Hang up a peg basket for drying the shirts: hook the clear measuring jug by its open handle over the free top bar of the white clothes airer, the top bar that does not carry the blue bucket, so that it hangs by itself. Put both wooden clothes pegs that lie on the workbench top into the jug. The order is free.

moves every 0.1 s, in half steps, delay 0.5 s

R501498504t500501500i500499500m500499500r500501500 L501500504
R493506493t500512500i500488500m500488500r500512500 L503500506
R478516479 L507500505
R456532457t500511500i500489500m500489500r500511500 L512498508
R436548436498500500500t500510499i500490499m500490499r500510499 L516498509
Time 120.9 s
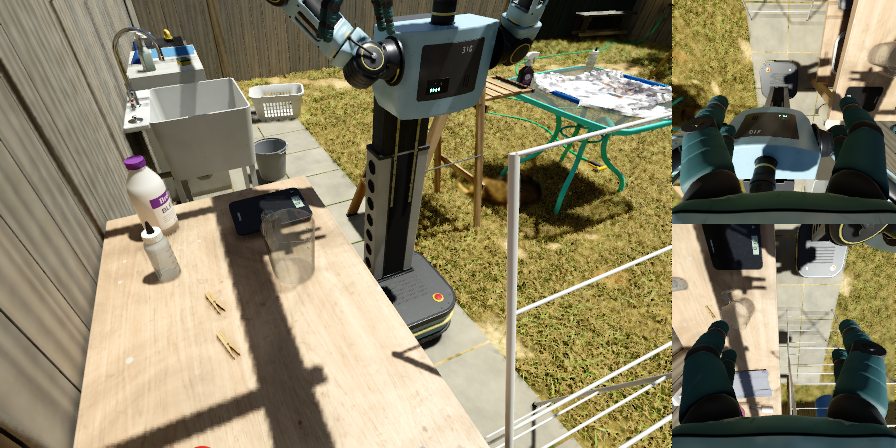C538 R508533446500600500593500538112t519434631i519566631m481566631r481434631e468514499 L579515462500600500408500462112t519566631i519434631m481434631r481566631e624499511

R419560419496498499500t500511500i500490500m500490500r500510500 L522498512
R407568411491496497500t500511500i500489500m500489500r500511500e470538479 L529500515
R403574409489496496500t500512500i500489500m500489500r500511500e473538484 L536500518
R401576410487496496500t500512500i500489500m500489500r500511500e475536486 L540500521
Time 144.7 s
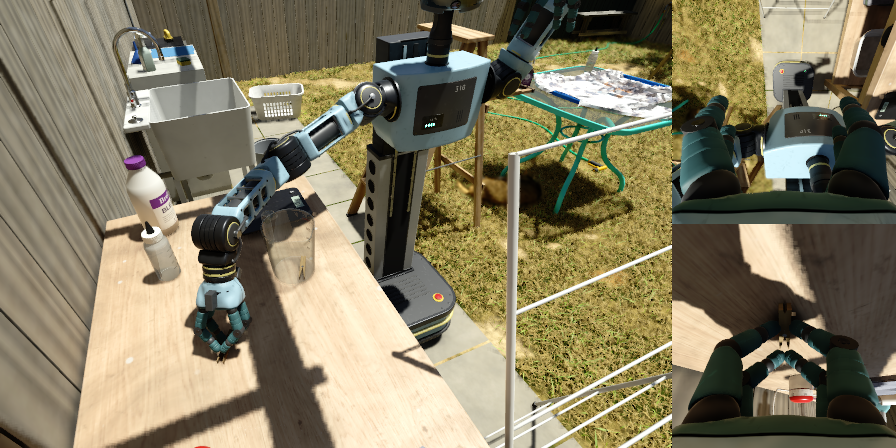C538 R440651353496590457600500491008t518489631i519513631m481507628r481494629e467603449 L614540477500600500408500462112t519566631i519434631m481434631r481566631e652523532

R536396567521460506500m500501500
R538408566523458506500
R538416568523456506500
R539424570523456506500t500504499i500494498m500499500r500501500
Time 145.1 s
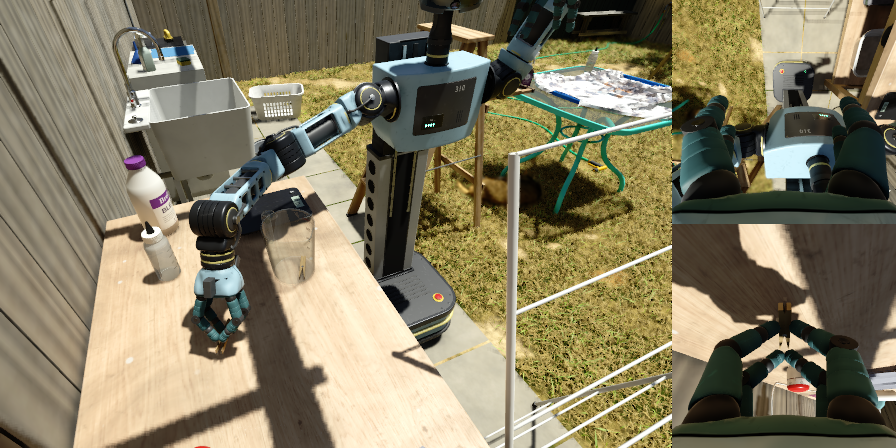C538 R441642355496591458600501493008t518489631i519513631m481508629r481493629e463600452 L614540477500600500408500462112t519566631i519434631m481434631r481566631e652523532

R542432576524456508500m500498499r500502499
R545442582524458508500i500493498
R548452589524458508500i500494498
R553464596523456506500t500503499i500495498m500501500r500499500
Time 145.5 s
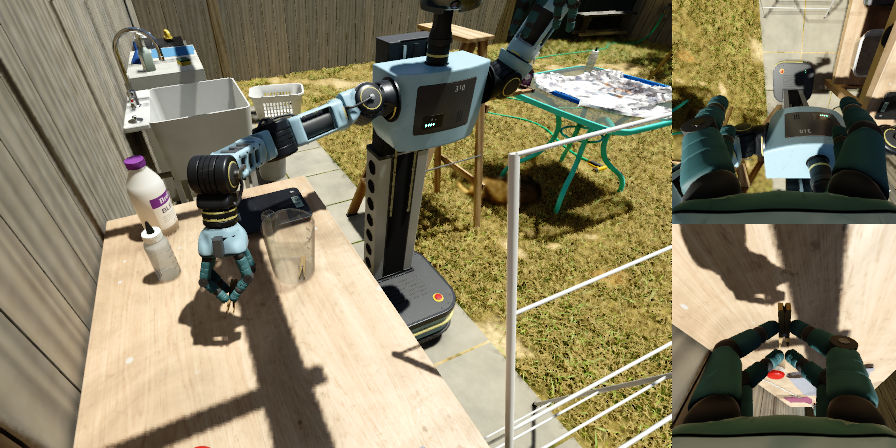C538 R447624365501595467599504514009t518488631i519513631m481509629r481492629e460593455 L614540477500600500408500462112t519566631i519434631m481434631r481566631e652523532

R559476603523456506500
R564490613523458506500i500496499
R560500611521468504500t500502499
R549506595514480502500t500503499i500495498
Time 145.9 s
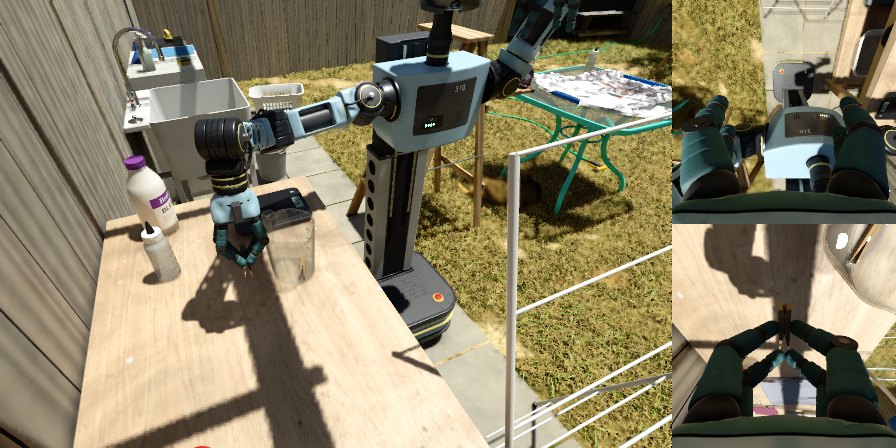C538 R454613376503598480592505538008t518488631i519513631m481508629r481493629e458588458 L614540477500600500408500462112t519566631i519434631m481434631r481566631e652523532

R534506569510490498500
R519504539i500494497m500499500r500501500
Ri500494498
hold
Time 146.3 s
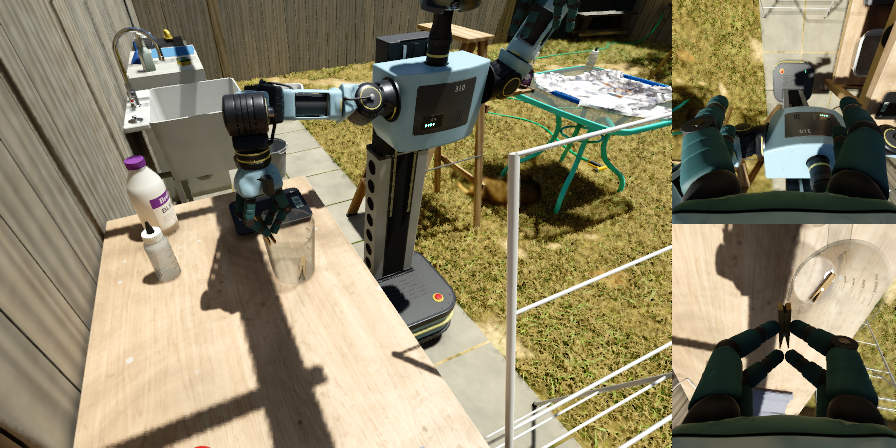C538 R463608392500600493580504560008t518488631i519513631m481509629r481492629e454574469 L614540477500600500408500462112t519566631i519434631m481434631r481566631e652523532

Ri500495498
hold
R503500504
R503520506500498500500m500501500r500499500
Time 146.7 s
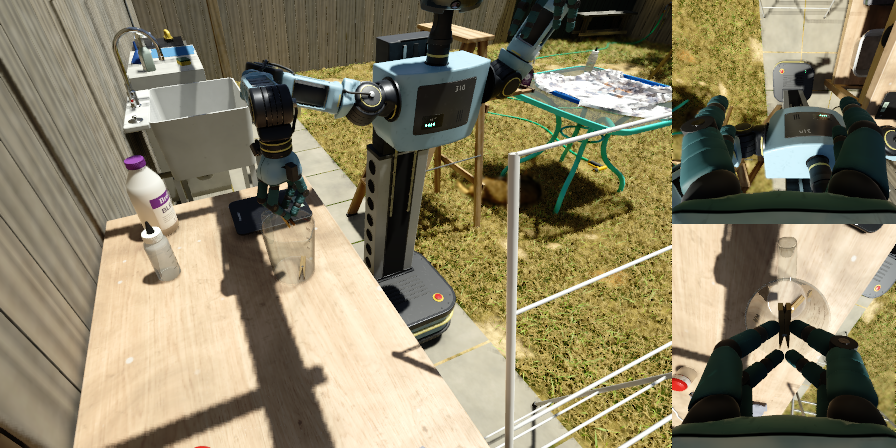C538 R469609405500600499574501567008t518488631i519513631m481509629r481492629e453567479 L614540477500600500408500462112t519566631i519434631m481434631r481566631e652523531

R503542506
R503566504
R503578504500498500500
R503574504
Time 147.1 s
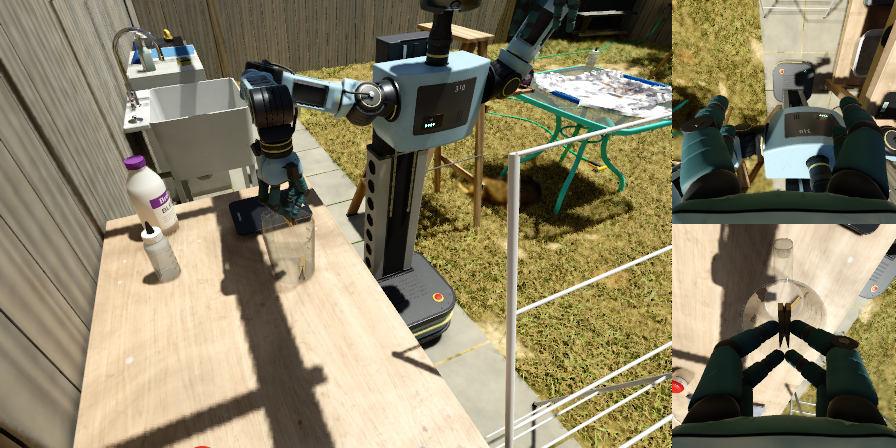C538 R470609405500600500574500567008t518488631i519513631m481508629r481493629e453566479 L614540477500600500408500462112t519566631i519434631m481434631r481566631e652523531

R501560504t500502499i500496499
R501538504t500501500i500499500
Rt500499500i500501500m500501500r500499500
Rt500497500i500503500m500503500r500497500
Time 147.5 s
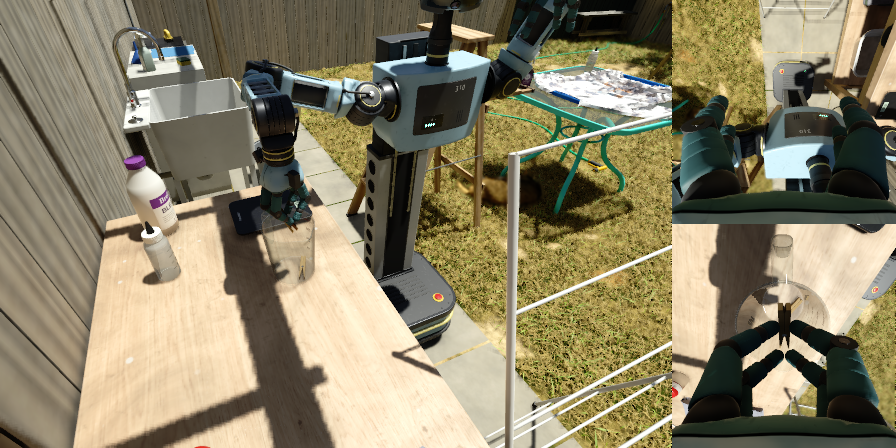C538 R470615405500600500573500568008t518488631i519513631m481509629r481492629e453566480 L614540477500600500408500462112t519566631i519434631m481434631r481566631e652523531

Rt500496500i500503500r500496500
Rt500497500
Rt500498500i500501500m500503501r500496501
Rm500504501r500496501
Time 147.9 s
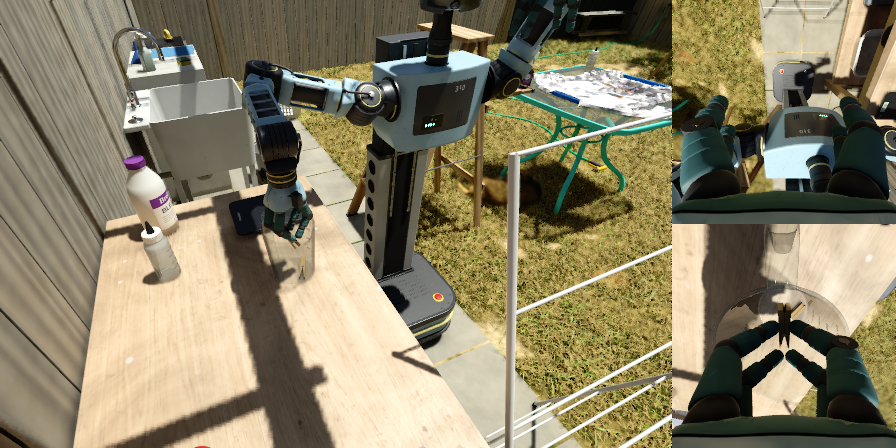C538 R470626405500600501573499569009t518488631i519513631m481509629r481492629e452567480 L614540477500600500408500462112t519566631i519434631m481434631r481566631e652523531

R502496502r500496502
R502482502m500503501r500497501
R502466502t500494500i500506500m500508501r500492501
R500448502t500485500i500515500m500516501r500484500
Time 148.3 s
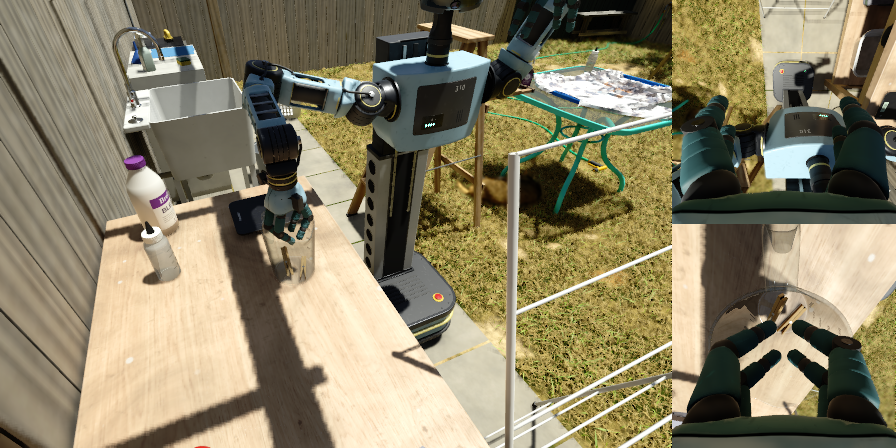C538 R470627406500600500573500569016t518484631i519516631m481512629r481489629e452567480 L614540477500600500408500462112t519566631i519434631m481434631r481566631e652523531

R501438504e498506500
R501442504e500504498
R501454504e499504496
R501472504
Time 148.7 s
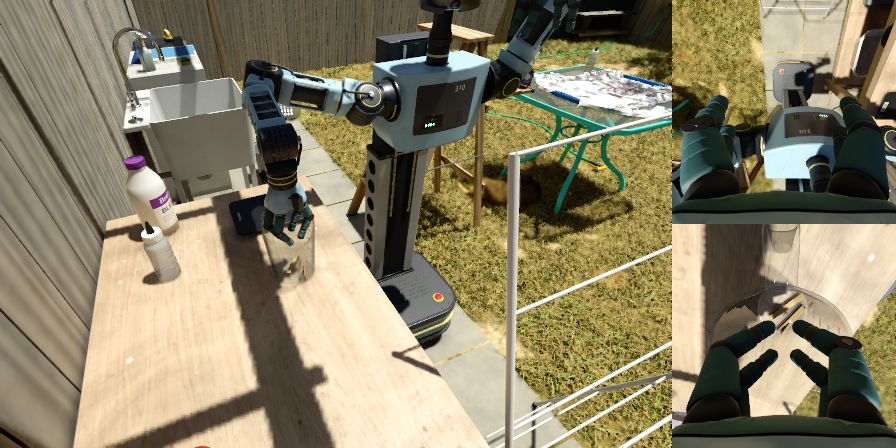C538 R470627405500600500573500569017t518484631i519516631m481515630r481485631e452567480 L614540477500600500408500462112t519566631i519434631m481434631r481566631e652523531

hold
R502494502
hold
hold
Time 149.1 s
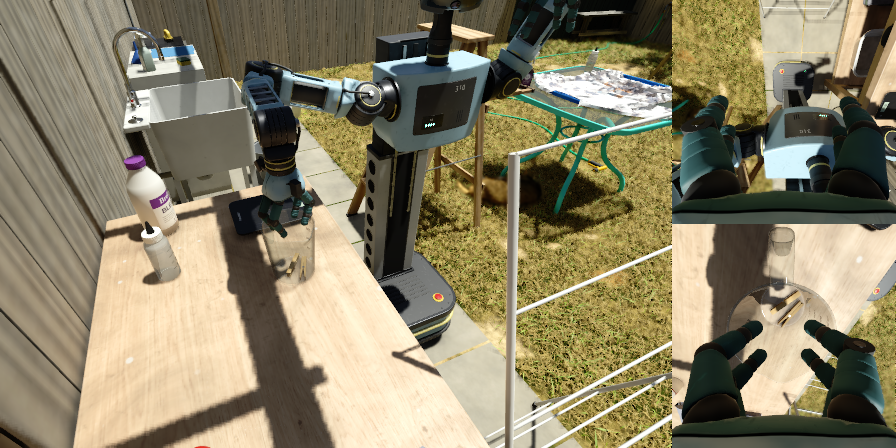C538 R470618405500600500573500569044t518470631i519530631m481529631r481471631e452567480 L614540477500600500408500462112t519566631i519434631m481434631r481566631e652523531

hold
Rt500497501i500503501m500504501r500496501
R501498504t500480501i500520501m500520501r500480501
Rt500459496i500541496m500542496r500459496
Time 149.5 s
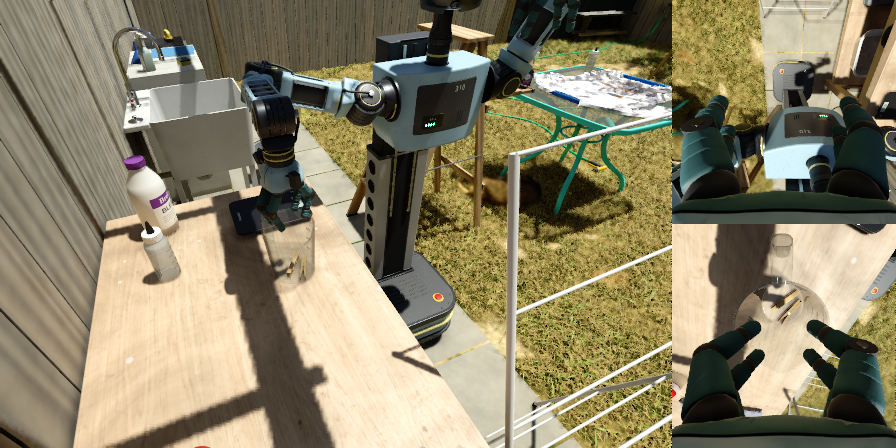C538 R470614405500600500573500569046t518469631i519531631m481531631r481469631e452567480 L614540477500600500408500462112t519566631i519434631m481434631r481566631e652523531

Rt500446484i500553485m500554485r500447485
Rt500459482i500546480m500547480r500454480
Rt500475484i500529483r500471483
hold
hold
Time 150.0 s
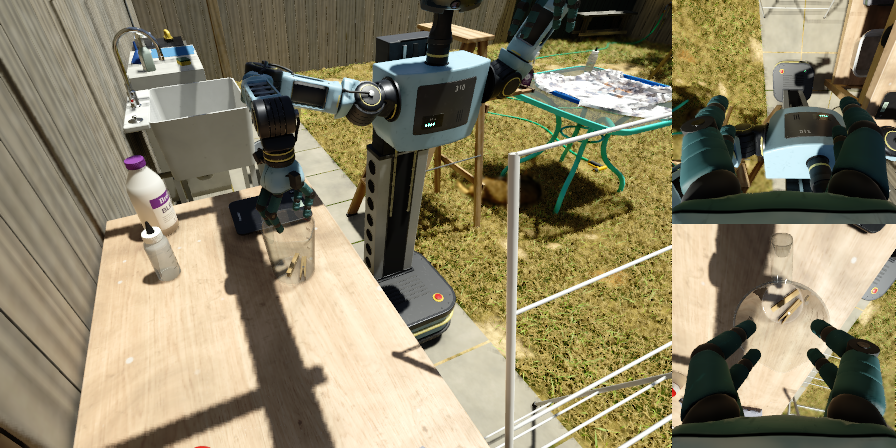C538 R470614405500600500573500568067t518457633i519541633m481540633r481459632e452567479 L614540477500600500408500462112t519566631i519434631m481434631r481566631e652523531

hold
R500512502t500513509i500487509m500487508r500513509
R500528502i500487508r500513508
R500544500498502500500t500512508i500487508r500513508
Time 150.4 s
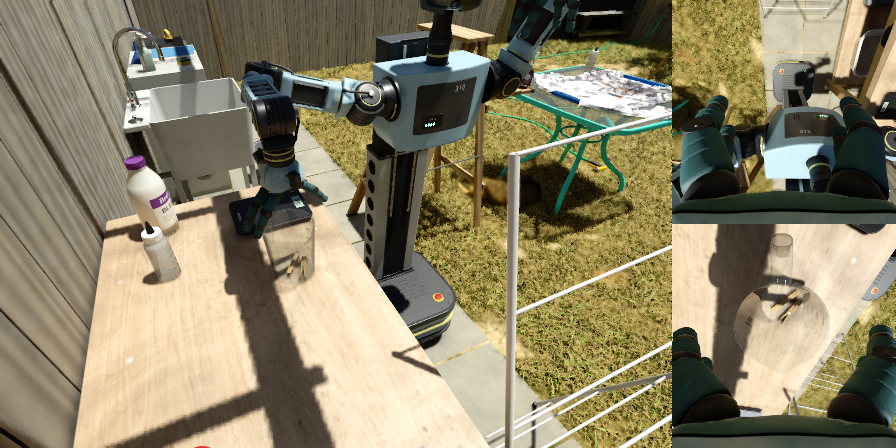C538 R470614405500600500573500569112t518408615i519591616m481592616r481410616e452567480 L614540477500600500408500462112t519566631i519434631m481434631r481566631e652523531

R500552502t500511507i500489507m500489507r500510506
R500548502t500510506i500489507m500489507r500507504
R500538502i500494504m500494504r500506504
R500522502t500505503i500494503m500494503r500505503
Rt500503502m500496502
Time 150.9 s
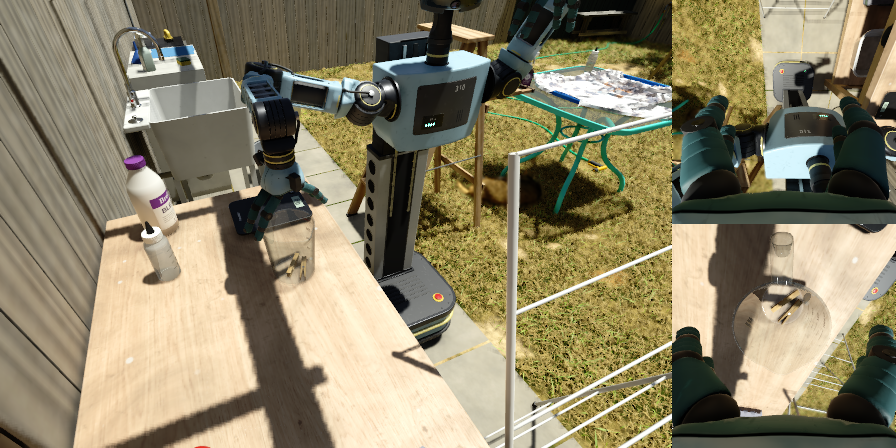C538 R470616405500600500573500568112t518415620i519586619m481586619r481416620e452567480 L614540477500600500408500462112t519566631i519434631m481434631r481566631e652523531

Rt500507503i500489504m500489504r500510504
Rt500513504i500482506m500482506r500517505
Rt500515505i500479507m500479506r500521506
Ri500480506
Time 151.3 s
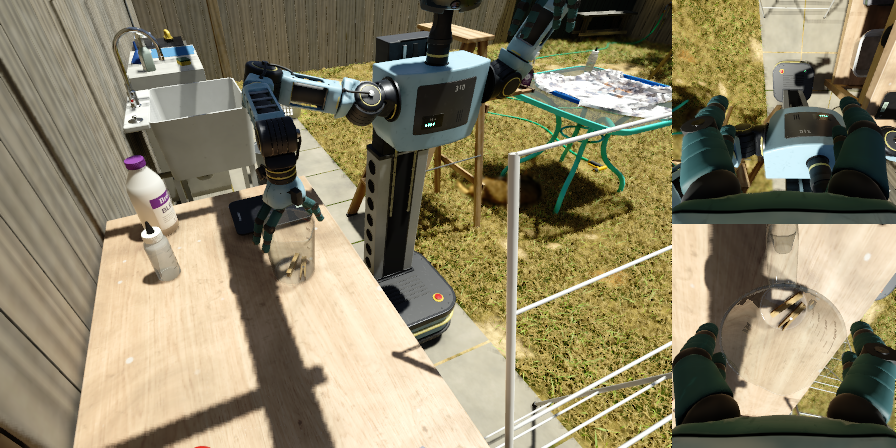C538 R470624405500600500573500568112t518426627i519574626m481574626r481425626e452567480 L614540477500600500408500462112t519566631i519434631m481434631r481566631e652523531

Ri500480506r500517505
hold
hold
R503480504500496500500
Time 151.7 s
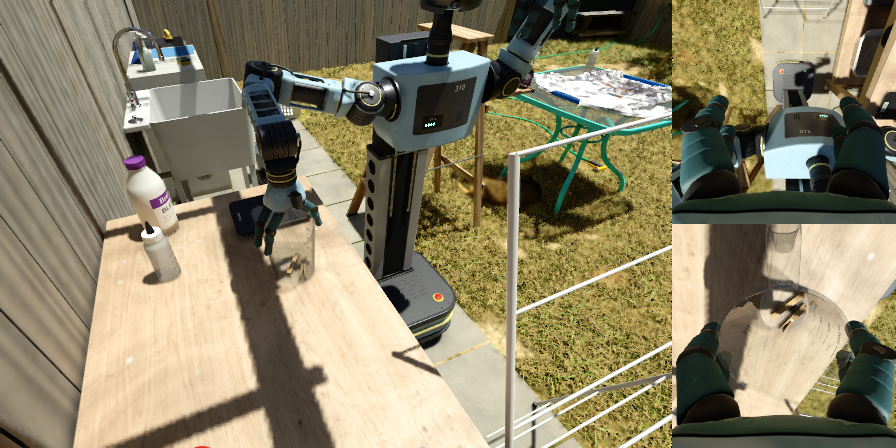C538 R470625405500600499573500568112t518430628i519570628m481569628r481431628e452567480 L614540477500600500408500462112t519566631i519434631m481434631r481566631e652523531

R505456503500488500500
R513424502500472500500
R525402504500456500500
R548398508500442500500
R566402509500434500500e507504468
R581414510500430500500e514488465
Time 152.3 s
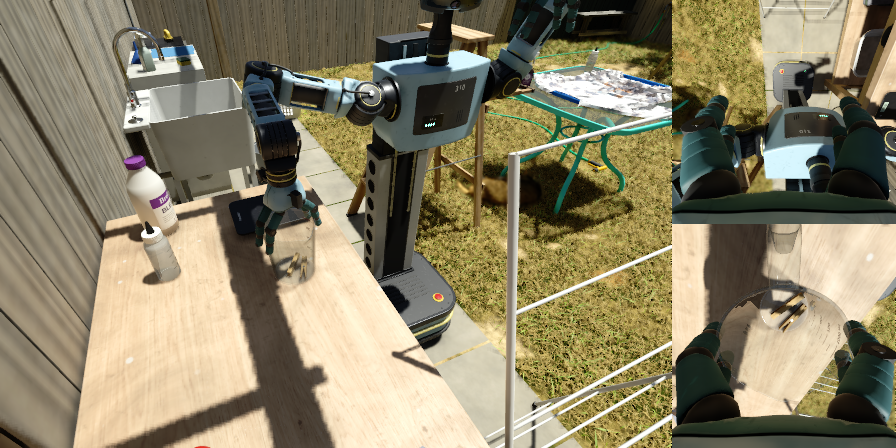C538 R470624405500600500573500569112t518431629i519569628m481568629r481432629e452567480 L614540477500600500408500462112t519566631i519434631m481434631r481566631e652523531

R587424509500428500500e521464470
R591430510500426500500e531438478
R593432510500426500500e540416487
R593434510500426500500e544422486
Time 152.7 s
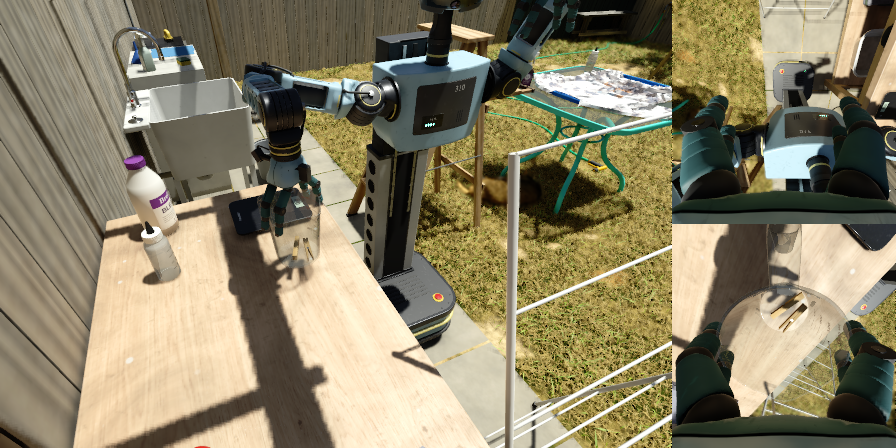C538 R475609405500600500553500585112t518431629i519569628m481568629r481432629e452568478 L614540477500600500408500462112t519566631i519434631m481434631r481566631e652523532

R593436510500426498500e543436480
R591440509500426498500
R589440507500426498500
R589442507500426498500
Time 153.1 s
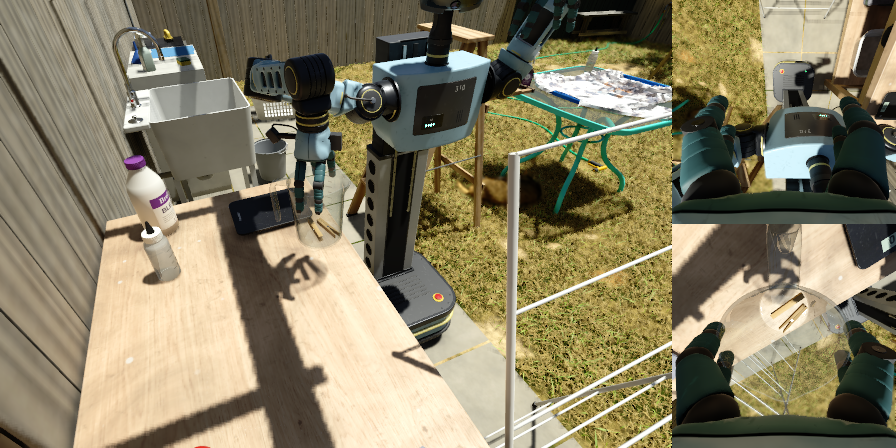C538 R489597406500600500514500599112t518431629i519569628m481568629r481432629e455563473 L614540477500600500408500462112t519566631i519434631m481434631r481566631e652523531

R589442509498426500500
R587442511495428505500
R585444512488430512500
R583448512481434518500
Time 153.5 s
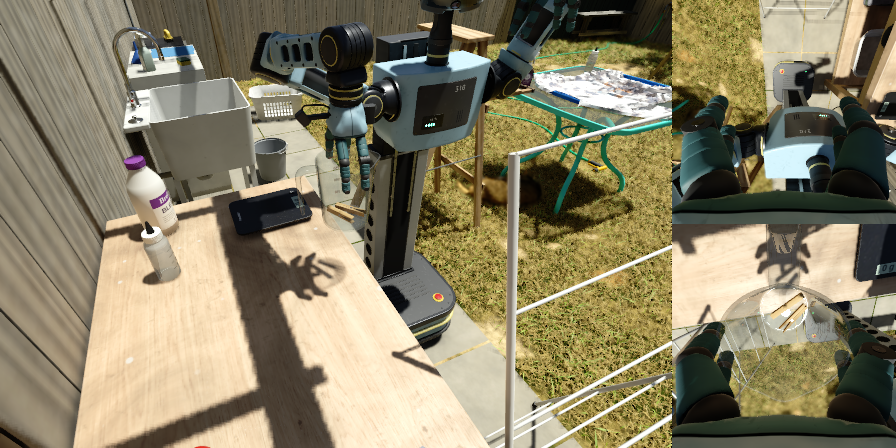C538 R504586407499600500471500596112t518431629i519569628m481568629r481432629e463551470 L614540477500600500408500462112t519566631i519434631m481434631r481566631e652523531

R581452512471438519500e542466499
R577454513465440520500e531472505
R573456514459444519500
R569458512454446518500
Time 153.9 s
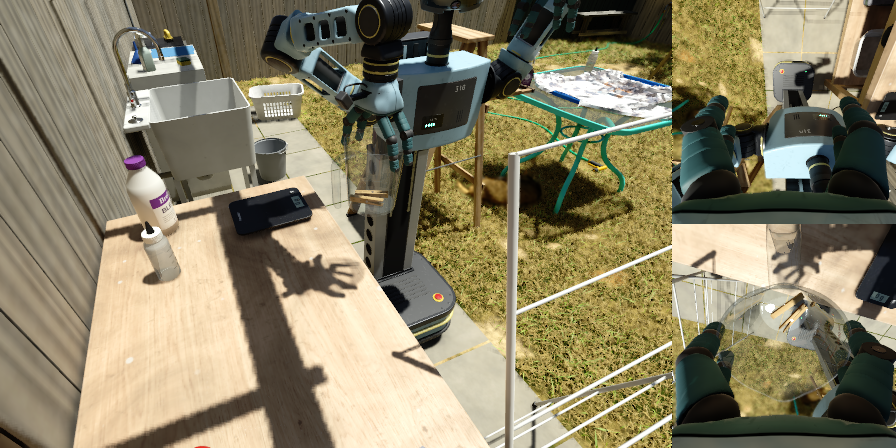C538 R518577408498600498434500575112t518431629i519569628m481568629r481432629e471543466 L614540477500600500408500462112t519566631i519434631m481434631r481566631e652523531

R567460513452448516500
R567460513449448513500
R569460512449448509500e491504506
R569460512448448503500e486512498
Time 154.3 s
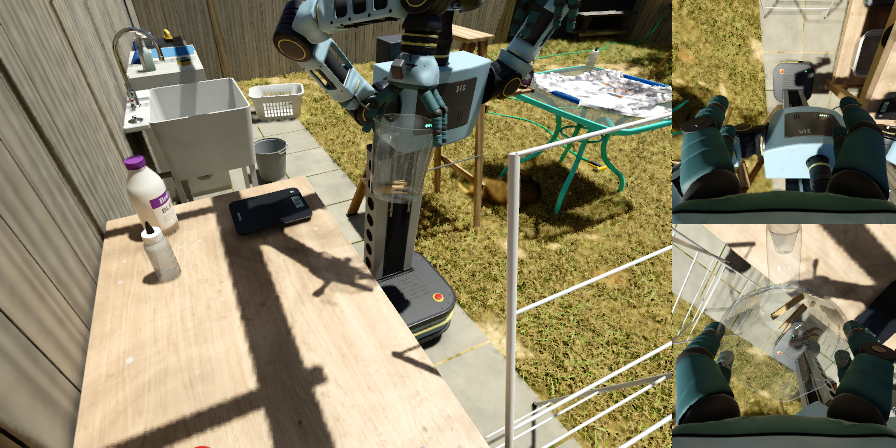C538 R531569409490597480412500547112t518431629i519569628m481568629r481432629e478537466 L615540477500600500408500462112t519566631i519434631m481434631r481566631e652523531

R572458508449448499500e481514497
R577460499451446496500e485514496
R583462489454444494500
R587468477464448492500
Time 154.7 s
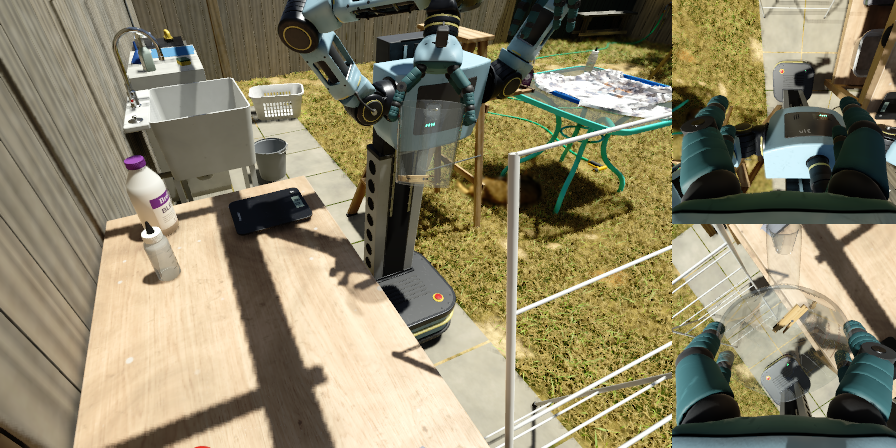C538 R542562410491587451402500518112t518431629i519569628m481568629r481432629e481533470 L615540477500600500408500462112t519566631i519434631m481434631r481566631e652523531

R585476465476454492500
R573484463487470494500
R555490468493484497500
R533494480
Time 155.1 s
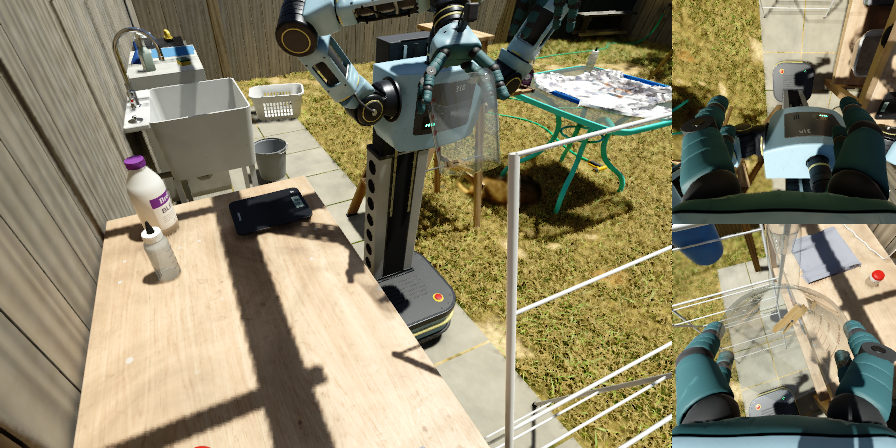C538 R555555410510569428401500487112t518431629i519569628m481568629r481432629e479534470 L614540477500600500408500462112t519566631i519434631m481434631r481566631e652523531

hold
hold
R500498502
hold
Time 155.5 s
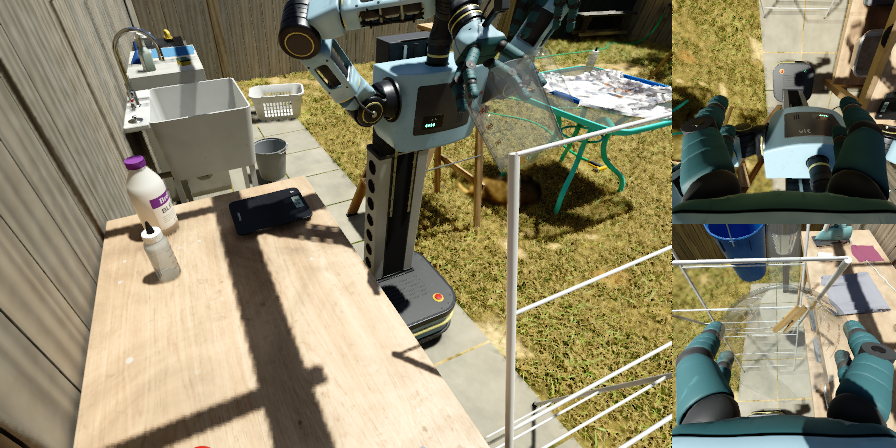C538 R569551404529559424407500464112t518431629i519569628m481568629r481432629e480535466 L615540477500600500408500462112t519566631i519434631m481434631r481566631e652524531

hold
R506508487
R510518474500500498500
R517532456
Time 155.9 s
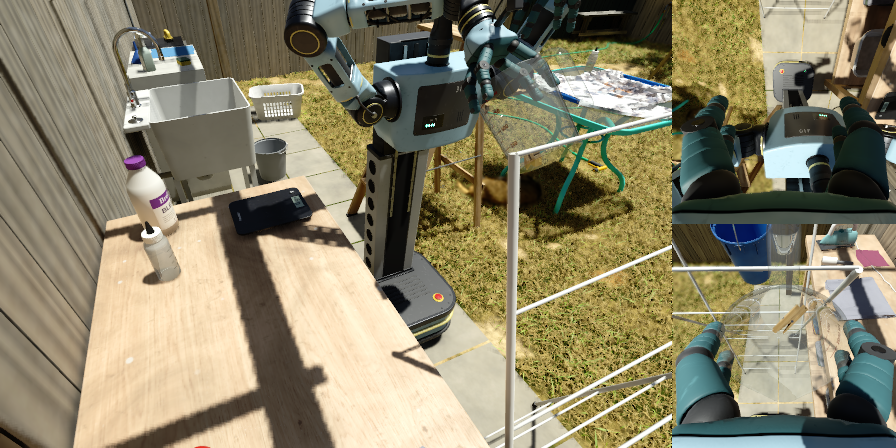C538 R572551402531558424407500462112t518431629i519569628m481568629r481432629e483534465 L615540477500600500408500462112t519566631i519434631m481434631r481566631e652524531

R521540448e519512458
R525548443e521520448
R524550441e523522447
R525550443e523526447
